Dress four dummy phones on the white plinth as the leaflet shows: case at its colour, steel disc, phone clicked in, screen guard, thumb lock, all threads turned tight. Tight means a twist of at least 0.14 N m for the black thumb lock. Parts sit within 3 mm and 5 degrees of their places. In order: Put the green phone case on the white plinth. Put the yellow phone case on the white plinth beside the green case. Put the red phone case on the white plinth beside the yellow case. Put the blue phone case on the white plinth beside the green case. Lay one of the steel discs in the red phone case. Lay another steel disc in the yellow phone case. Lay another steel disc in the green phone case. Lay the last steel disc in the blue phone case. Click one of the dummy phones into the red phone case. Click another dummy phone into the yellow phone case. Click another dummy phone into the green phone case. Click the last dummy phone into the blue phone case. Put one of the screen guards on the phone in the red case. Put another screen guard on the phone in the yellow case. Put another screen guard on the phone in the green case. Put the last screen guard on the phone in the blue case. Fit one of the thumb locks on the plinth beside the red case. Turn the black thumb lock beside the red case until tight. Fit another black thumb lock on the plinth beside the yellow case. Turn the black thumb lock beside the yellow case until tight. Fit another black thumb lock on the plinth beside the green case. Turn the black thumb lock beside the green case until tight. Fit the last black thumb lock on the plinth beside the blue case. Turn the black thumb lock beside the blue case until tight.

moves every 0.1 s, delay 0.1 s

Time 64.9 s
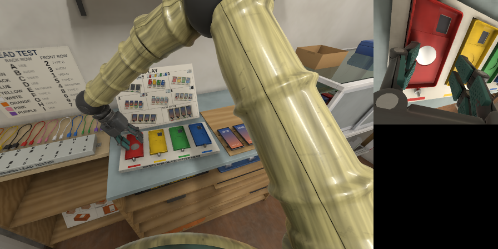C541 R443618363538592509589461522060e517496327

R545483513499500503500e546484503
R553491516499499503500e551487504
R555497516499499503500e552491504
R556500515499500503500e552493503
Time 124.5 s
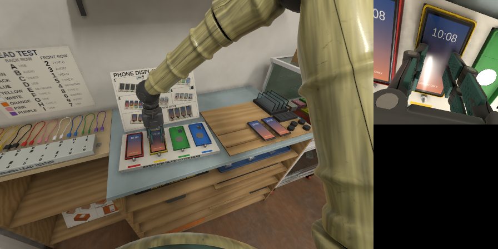C541 R465623371500600499597501524036e549489329

R500506500
R500509500
R500511500e499506505
R500513500e499507506
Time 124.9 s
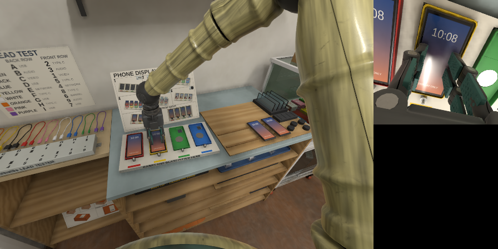C540 R465624371500600500597501524037e549490330

R500513500
hold
hold
R500503500500500500504
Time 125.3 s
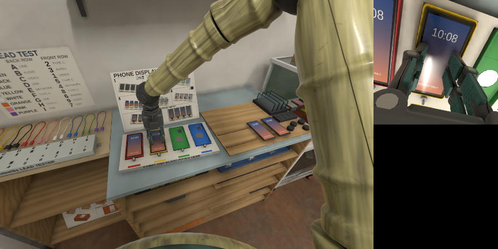C540 R465624371500600500597500524037e549490330

R502493500
R512482501
R526474502500499501500e532489491
R542479505e543491491
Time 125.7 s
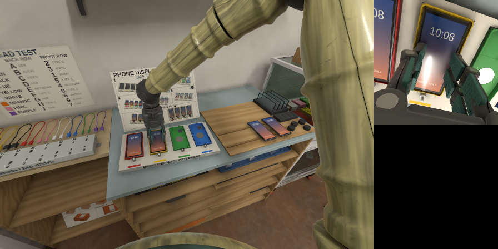C541 R469619371500600500597500524041e556486326

R552489507500499500500e546493491
R556495507e546496491
R558498506500499499536e546498490
R559500506e545500490
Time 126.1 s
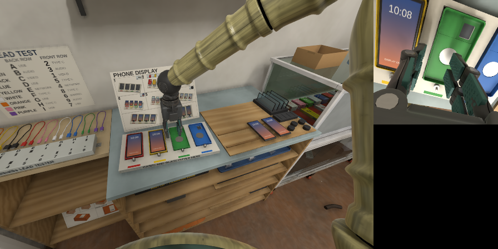C541 R491614374499600500597501525041e576484322

R558500507500499499500e544502489
R557500507e544503487
R557500506500499499500e543504486
R557500506e542504485
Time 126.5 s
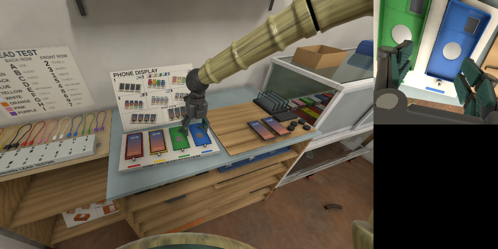C541 R516614377500600500596500527077e596485316

R558500507500499499500e541506484
R558500507e541507483
R558499507500499499500e540508481
R557499507500499499500e538509481
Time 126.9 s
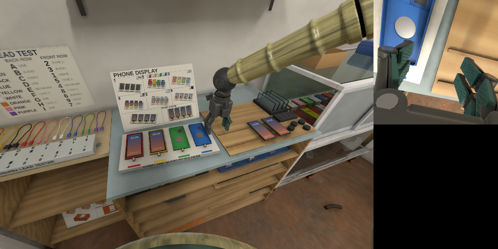C541 R541614380500600500596500528077e615489309

R557500507500499499500e536511481
R557500507500499499500e535511480
R558500507500499499500e534512480
R558500507e532513480
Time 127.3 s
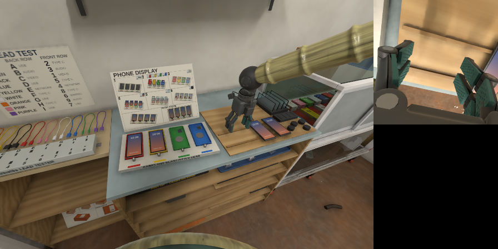C541 R566614383500600500595500530077e631494300

R557501507500499499500e530514481
R552507507e525515486
R545513506500499499500e520515491
R531516504e513512497
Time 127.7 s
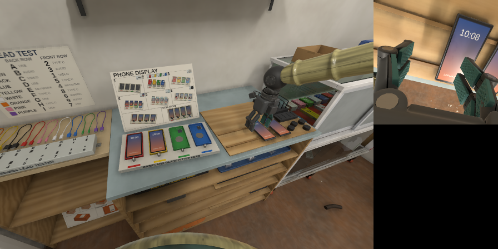C541 R590616386500600500595500531077e643501293

R519514502e507508500
R508507502e502503501
Re500501501
R499499500
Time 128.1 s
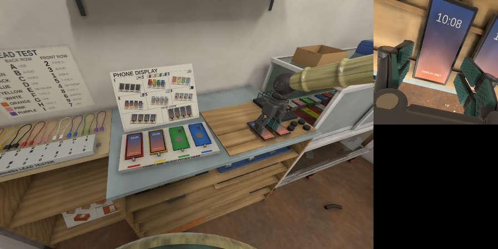C541 R597621387500600500595500532077e645504293

hold
hold
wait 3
R500505500
R500510500
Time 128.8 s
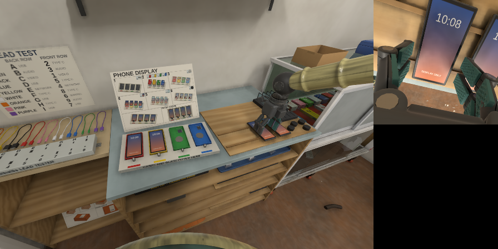C541 R597621387501600500595499532077e645504294

R500511501
R500509500
R500505500
hold
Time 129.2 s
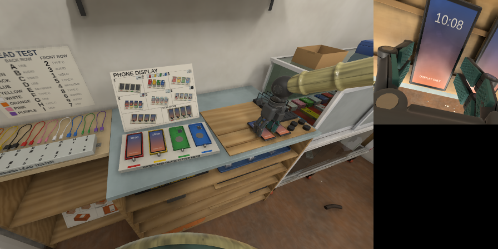C541 R597626387501600500595499532077e645505295

hold
hold
hold
R499500499500500500485
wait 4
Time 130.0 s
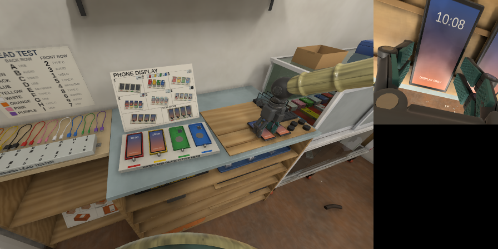C541 R597626387501600500595499532077e645505295

hold
hold
hold
hold
hold
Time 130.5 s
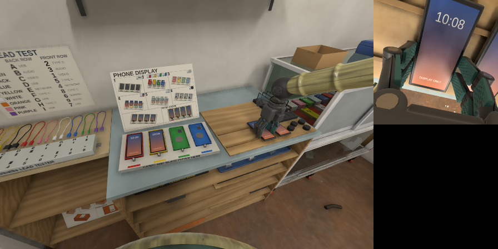C541 R597626387501600500595499532070e645505295

R495489500
R487480499e497493495
R470475496e489487500
R454479493500501500500e479482507
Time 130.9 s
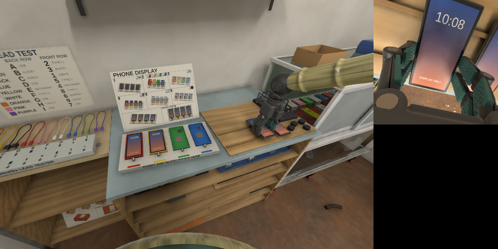C541 R591619386500600500595499532070e642502295

R443486493e471481514
R440495493500501501500e468484519
R440499492500502501500e466486521
R441500492e465487521
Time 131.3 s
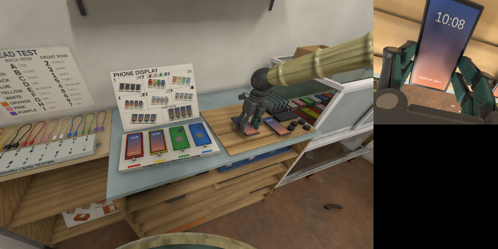C541 R566616383501600500596499529070e629494302

R440500492500501501500e463488521
R439499493500501501500e461489521
R440499493500501501500e459490520
R440500492500502501500e458491519
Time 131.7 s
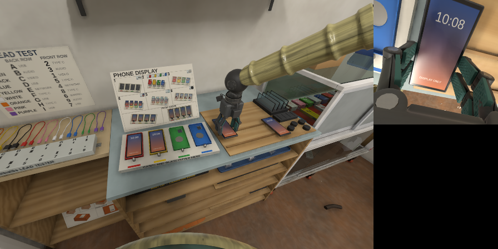C541 R541616380501600500596499528070e611488311

R440500492e457493517
R440499492500501500500e456494516
R440499492500501500500e456495516
R441500493500501501500
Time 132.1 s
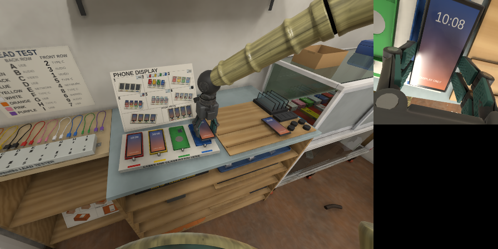C541 R515616376501600500597499526070e591485318

R444503494500501501500
R450506494500501501500e460501512
R463507495500501501500e471504510
R477507497e482504507
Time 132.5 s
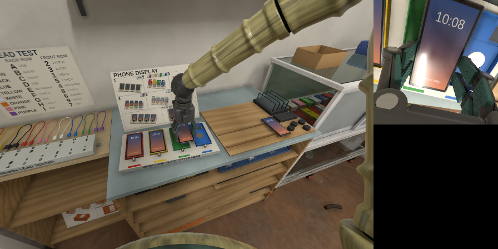C541 R495619373501600499597499524070e574485323

R489504499e491502504
Re498501501
R500500500
hold
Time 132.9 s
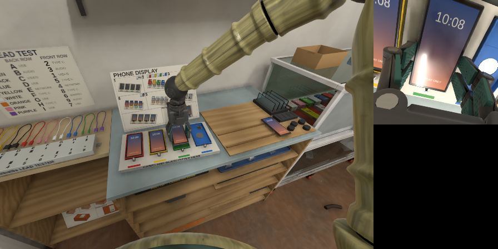C541 R491620373500600500597500524070e572486324

hold
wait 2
R501502498
R501505497
R500506497
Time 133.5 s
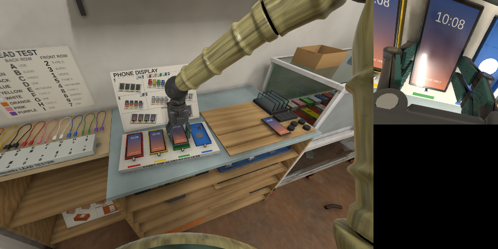C541 R492620373500600500597500524070e571486325

R500505499
R500504500
R500504500
R499503500
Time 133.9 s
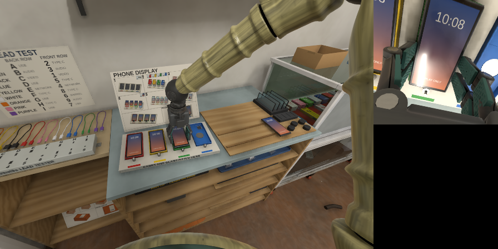C541 R492623372500600500597500524070e570486325

R499502499
R500501499
hold
hold
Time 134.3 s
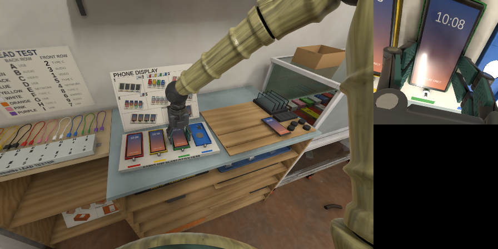C541 R492624372500600500597500524070e570487326

R500500500500500500510
R500500500500501500508
hold
hold
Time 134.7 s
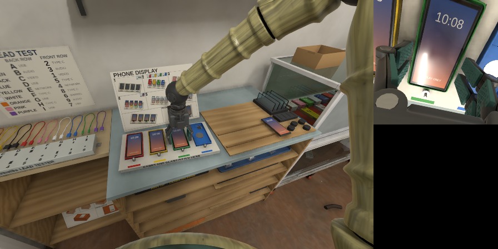C541 R492624372500600500597500523078e570487326

R499498501
R499494504
R498493507500500500460
R497496510500500501460e504505504
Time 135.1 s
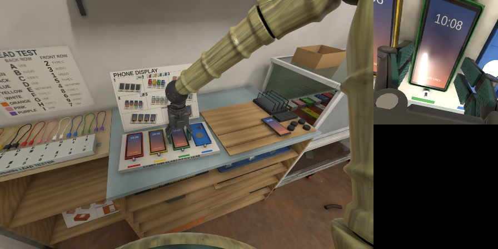C541 R492622373500600500597500523075e570486325

R497500510500500501470e503507506
R499501508500500500500e500505505
R499501504
R499502501
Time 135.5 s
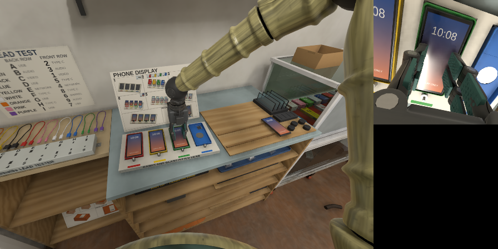C541 R491622377499600499597501523037e571489327

R500504500
R500506500
R500506500
R500509500
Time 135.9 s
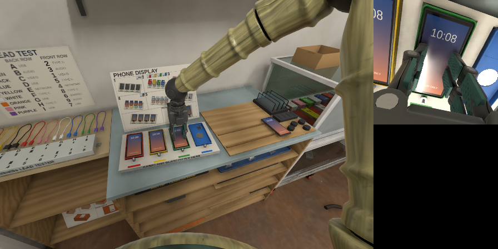C541 R491623377500600500597501523036e570489328

R500511500
R500513500
hold
R500513500
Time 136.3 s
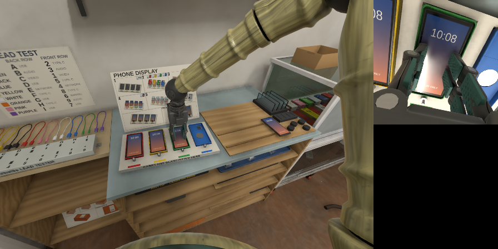C540 R491624378500600500597500523037e570489329

hold
hold
R500503499500500500504
R502493500
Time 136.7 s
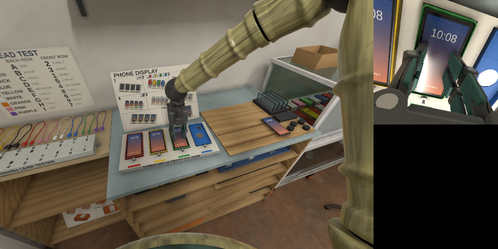C541 R491624377500600500597500523036e570489328

R512482501e519494492
R524473502500499500500
R539478504
R550489507500499500500e543498485
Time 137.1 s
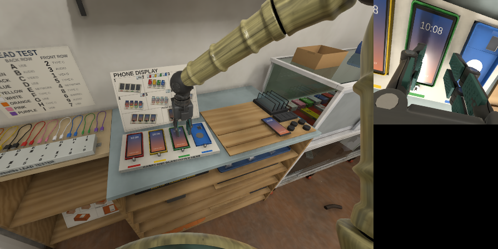C541 R501615379500600500597500524041e580486323

R555495508500499500500e546503487
R558498508500499500532e545504487
R557500507e542505486
R555501507500499499500e540507485
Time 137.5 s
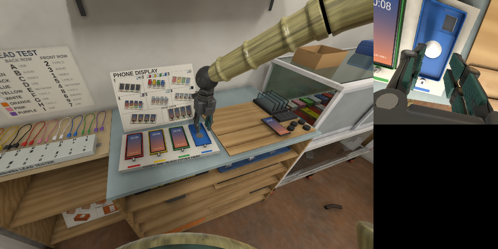C541 R525614382499600500597501525055e601488317

R556500507e539508484
R557499507500499499500e538508484
R557500508500498499500e537509483
R556500508e535511483
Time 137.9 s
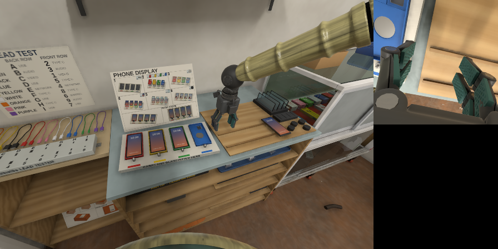C541 R550614385499600500596501527073e618492309

R556500508500499499500e534511482
R556499507500499499500e533512482
R556500507500499499500e531513482
R556500508500499499500e529513482
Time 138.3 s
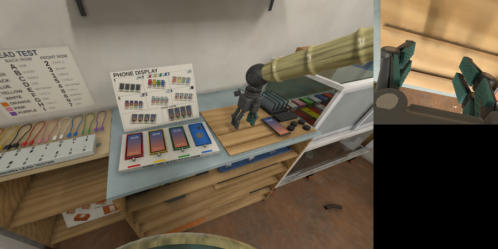C541 R574614388500600500596500529073e633497301

R556499508500499499500e527513482
R557499508e526514483
R556500508500499499500e524515484
R556502508e522515486
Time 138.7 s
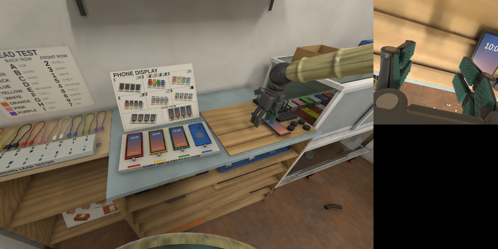C541 R599614392500600500595500530073e645504293

R550508507500499499500e519515490
R543514506e515515494
R529516505501499499500e509513499
R517514503e505509501
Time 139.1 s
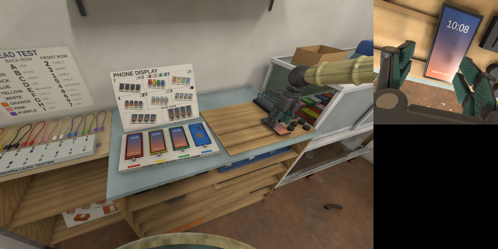C541 R617619394500600500595500532073e652511290

R507507501
hold
hold
hold
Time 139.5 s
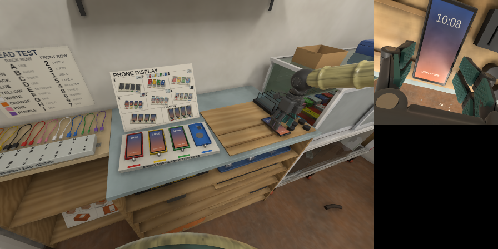C541 R619621394501600501595499532073e653512290

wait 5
R499499500
hold
hold
hold
R498499504
R497499507499500500500
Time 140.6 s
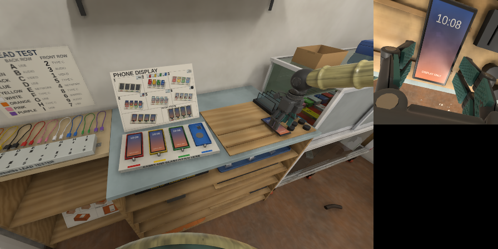C541 R619621395501600501595499532073e652511291

R497500508
R497500507
R498499505
R499499502
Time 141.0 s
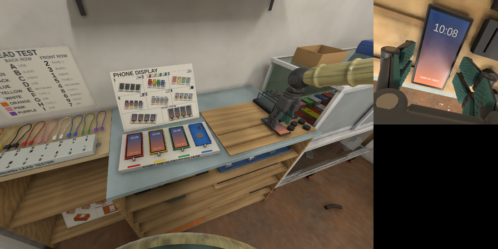C541 R618621398501600500595500532073e650511294

hold
hold
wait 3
R500505499
R500510499500500501500
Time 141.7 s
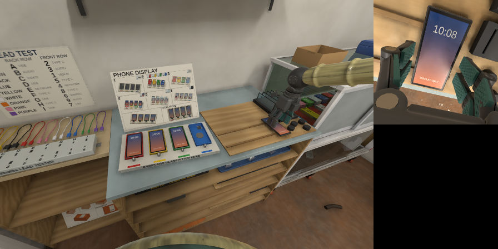C541 R618621398501600500595500532073e651512294

R500512500
R500510500
R499506500
hold
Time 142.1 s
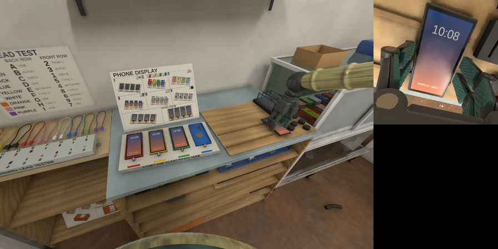C541 R618626398500600500595501532073e651513295

hold
hold
R500499500500500500489
hold
hold
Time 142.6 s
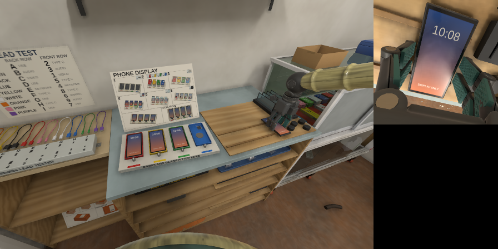C541 R618626398500600500595501532070e651513295

hold
hold
hold
R495490499e501498497
R488480498e498492495
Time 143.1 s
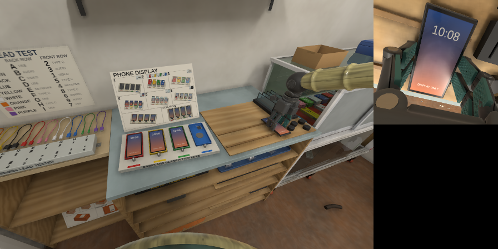C541 R618625398499600500595501532070e651513295

R471475495500501500500e490484498
R455476493e484480503
R445485493500501499500e479480509
R443494492500502500500e476483514
